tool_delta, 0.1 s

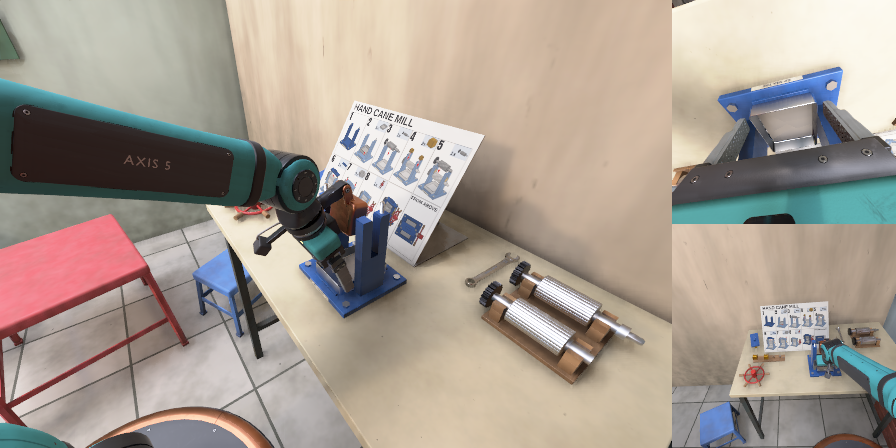R -15 401 460, 28 94 20, -56 -1 83, 104. Camera 448, -1 54 84, 100 1 0

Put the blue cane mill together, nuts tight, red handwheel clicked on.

R483499453
